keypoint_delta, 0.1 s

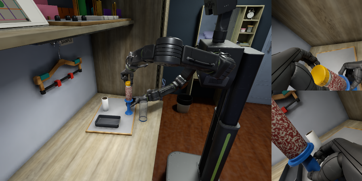R -43 557 881, -60 26 -76, -78 0 62, 18, tips 12 22 104, 19 52 106, 5 53 105, -9 36 47, -18 35 43. L -42 388 875, 1 100 -2, 54 -2 -84, 49, tips 13 -8 105, 20 -70 106, 5 -70 105, -8 -34 54, -18 -33 49. Base. Camera 634, 0 45 89, 100 -1 0

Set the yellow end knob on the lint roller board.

R500502500488500509511500491t496527490i498484494m500488494r500500500l500500500 L497500498463501488535498519t500500500i500500500m500500500r500500501l500500500
